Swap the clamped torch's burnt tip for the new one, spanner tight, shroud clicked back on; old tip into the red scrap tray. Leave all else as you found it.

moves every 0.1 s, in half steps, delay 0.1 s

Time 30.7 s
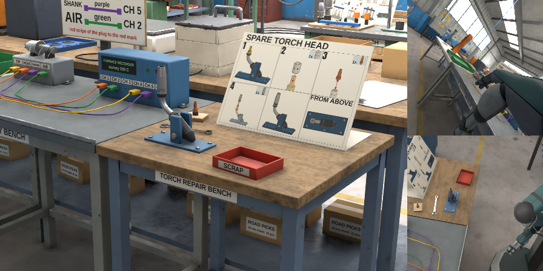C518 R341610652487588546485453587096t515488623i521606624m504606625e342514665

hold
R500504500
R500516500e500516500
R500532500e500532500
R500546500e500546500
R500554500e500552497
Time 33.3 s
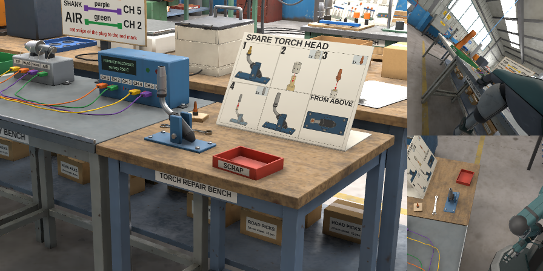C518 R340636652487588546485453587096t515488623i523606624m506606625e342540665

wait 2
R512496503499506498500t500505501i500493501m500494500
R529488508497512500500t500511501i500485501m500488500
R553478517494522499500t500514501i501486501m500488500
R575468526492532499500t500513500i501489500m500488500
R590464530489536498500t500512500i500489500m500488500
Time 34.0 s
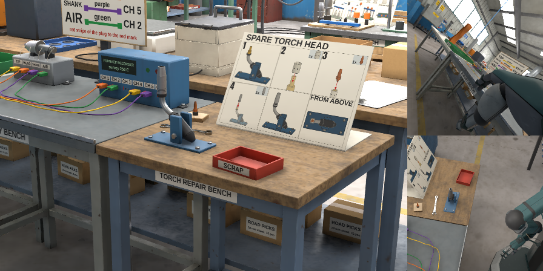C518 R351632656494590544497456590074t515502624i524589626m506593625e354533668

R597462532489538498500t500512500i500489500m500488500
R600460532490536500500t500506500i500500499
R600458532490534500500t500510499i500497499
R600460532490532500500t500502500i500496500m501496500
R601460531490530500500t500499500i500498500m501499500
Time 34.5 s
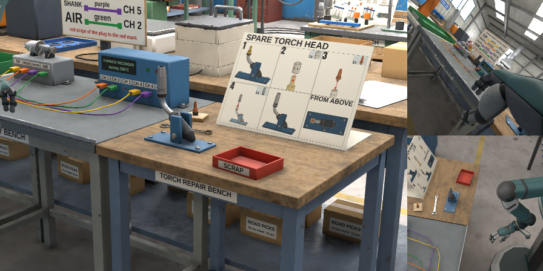C518 R376622664507594535526465590049t515516624i524580625m506580625e380509666

R601460531488528501500t501512499i499493500m500492499
R601460531490526503500t500501500i500499500m500499500
R601460531490524503500t500511499i500494500m500494499
R601458531490522503500t499495500i500501500m500502500
R603458530490522503500
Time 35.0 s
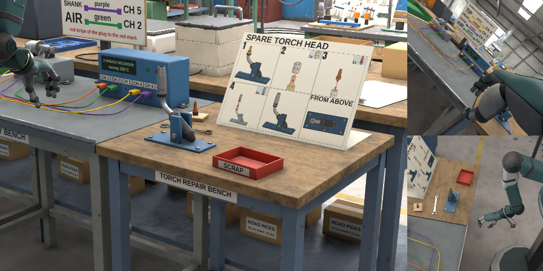C518 R402612672511597524547474584037t515522624i524574625m507575625e395483651

R603460530491520504500i500503500
R601460531491518504500
R603458533491516504500
R603460530491514504500
R603460530489514506500
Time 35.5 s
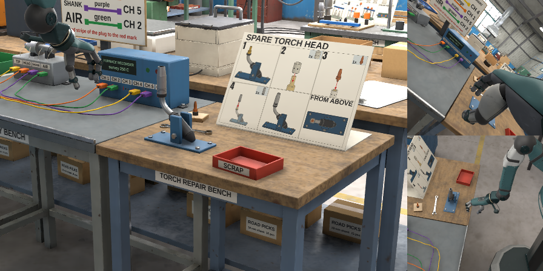C518 R427602680509599514561483578046t515516624i524577625m506577625e400468637

R603460530490514507500
R603460530492512506500
R603460530492510506500
R602460528492510506500
R600462530492510506500
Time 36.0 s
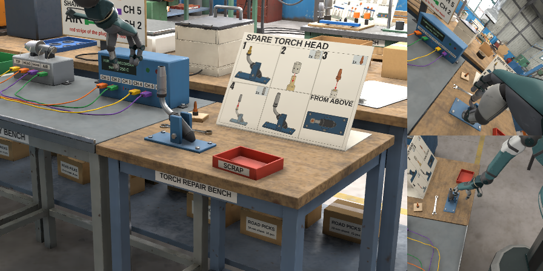C518 R453591688504600505569493572046t515516624i524577625m506577625e404464630

R596466528492508506500
R580476523494506505500
R560486517497504502500
R537500509498502501500
R518510504
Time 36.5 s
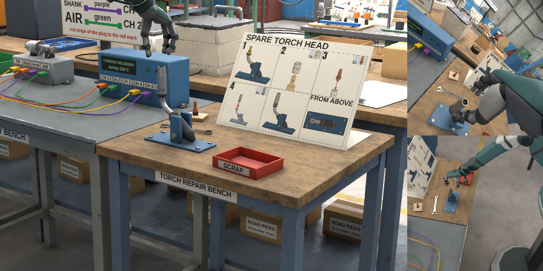C518 R471586693500600500573500568046t515516624i524577625m506577625e409469630

R506512501
hold
hold
hold
hold
hold
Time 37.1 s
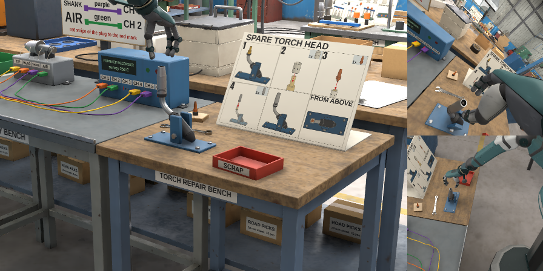C518 R472588693500600500573500568046t515516624i524577625m506577625e410470631

hold
R498512501
R496526505
R498542507
R498552504
R500560500
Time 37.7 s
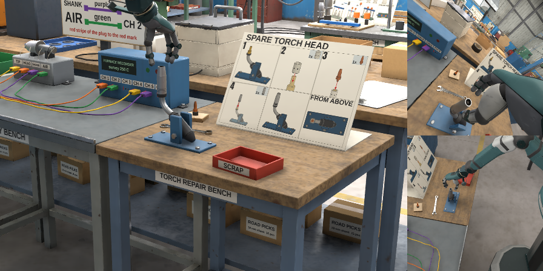C518 R472596694500600500573500568046t515516624i524577625m506577625e412475633

R500558500
R500550500
R499536498
R500518500
R500506500
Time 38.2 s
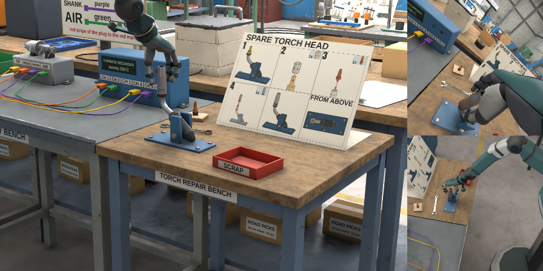C518 R472607694500600500573500568046t515516624i524577625m506577625e415483636

hold
Rt500505500i500496500m500496500
hold
Rt500505500i500496500m500496500
Rt500504500i500496500m500496500
Ri500496500m500496500
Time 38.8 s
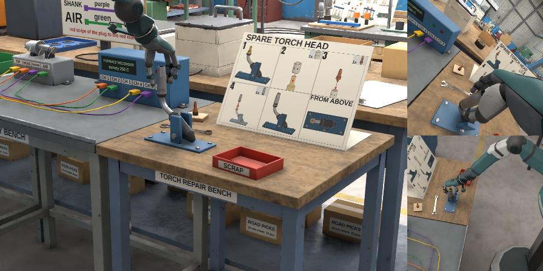C518 R472607694500600500573500568037t515521624i524573625m506573625e415483636

Rt500503500i500496500m500496500
Rt500503500i500496500m500496500
Rt500503500i500496500m500496500
Rt500503500i500496500m500496500
Rt500503500i500496500m500496500
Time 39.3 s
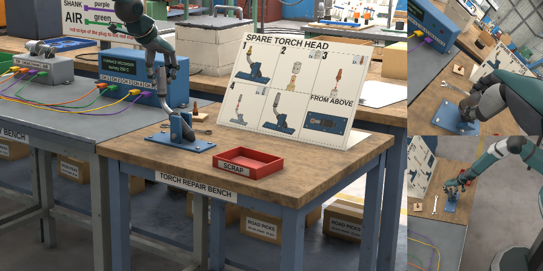C518 R472607694500600500573500568027t515525624i524567625m506567625e415483636

Rt500503500i500496500m500501500
Rt500504500i500495500m500501500
Rt500504499i500498499m500497499
Rt501512497i499494498m500492498
Rt502516495i498492497m500490497
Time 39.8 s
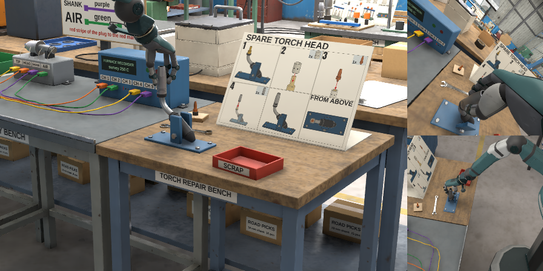C518 R472607694500600500573500568020t515529624i524564625m506565625e415483636

hold
Rt501516495i499490497m499491497
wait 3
R499496498
R499492498
R500490500t501517494i498490497m500491496
R500486500t502520493i498489496m500489495
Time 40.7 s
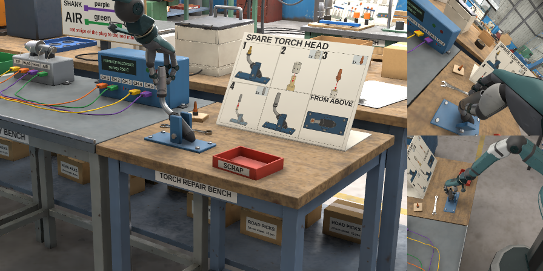C518 R472607694500600500573500568018t515531624i524563625m506564625e415483636

R500480500t502522492i497487496m500488495
R500476500t502523491m500487494
R500472500
R499472498i498487495
hold
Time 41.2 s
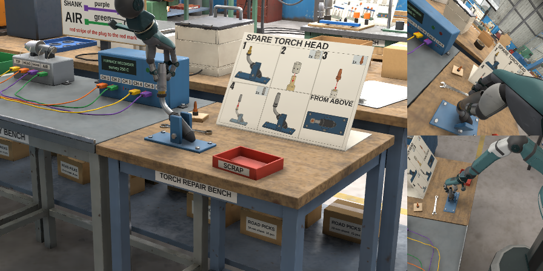C518 R472602694500600500573499568017t515531624i524563625m507564625e414479635

Rt501517495i499490497m499491497
R500502500
Rt502520493i498490497m499490496
R499496498t502522492i497489496m500489495
R500486500t502519494i498490497m500490496
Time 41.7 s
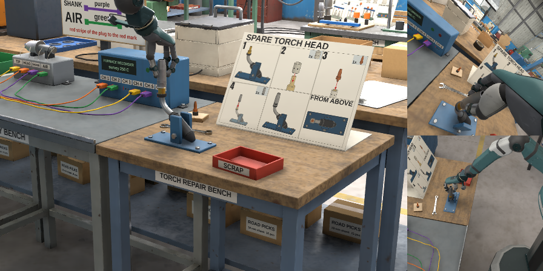C518 R472601694500600500573500568017t515531624i524562625m506563625e414479635

R500474500t502516495i498491497m500491496
R500456500t501515496i499492498m500492497
R500444500t501513496i498493498m500493497
R500438500
R500442500t501512496m500494497
